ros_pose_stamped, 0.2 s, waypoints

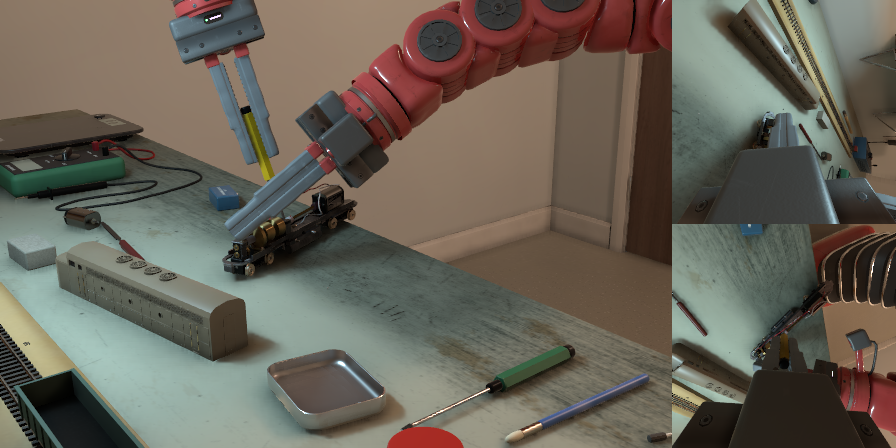R 594 -251 947, -16 29 -94, -87 41 27, 10. L 654 -185 899, 79 -22 -57, 44 -45 78, 0. Camera 991 447 1140, -54 -78 -32, -82 58 -3
right_pose: {position: {x: 0.5938, y: -0.2509, z: 0.9472}, orientation: {x: -0.517, y: 0.840, z: 0.166, w: 0.009}}
right_gripper: {position: 0.0099}
left_pose: {position: {x: 0.6538, y: -0.1852, z: 0.8992}, orientation: {x: 0.782, y: 0.416, z: 0.335, w: 0.321}}
left_gripper: {position: 0.0000}

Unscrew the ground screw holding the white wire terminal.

right_pose: {position: {x: 0.5951, y: -0.2546, z: 0.9458}, orientation: {x: -0.517, y: 0.840, z: 0.166, w: 0.009}}
right_gripper: {position: 0.0005}
left_pose: {position: {x: 0.6536, y: -0.1854, z: 0.8978}, orientation: {x: 0.783, y: 0.416, z: 0.334, w: 0.320}}
